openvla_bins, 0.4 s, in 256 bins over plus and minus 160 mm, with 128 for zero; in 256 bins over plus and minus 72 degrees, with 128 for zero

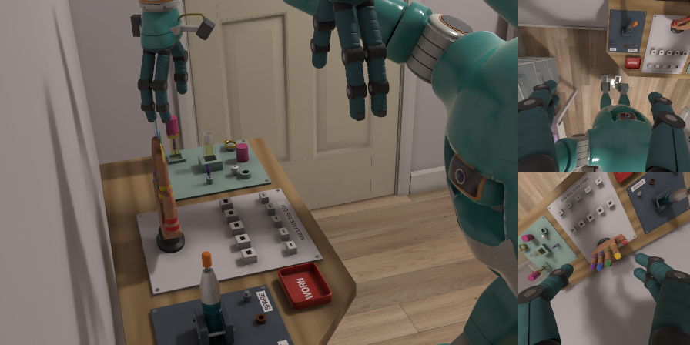R -140 -117 1082, 5 87 49, -24 49 -84, 89, tips 0 -53 146, 12 52 147, -12 52 147. L 90 -103 741, 5 87 49, -25 -46 85, 126, tips 0 75 145, 12 -74 147, -12 -74 147. Base. Camera 1484, -5 -87 -49

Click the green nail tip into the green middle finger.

171 117 132 127 105 116 181 128 128 128 128 128 128 128 128 128 128 128 128 128 128 128 255 128 128 128 128 128 128 128 128 128 128 128 128
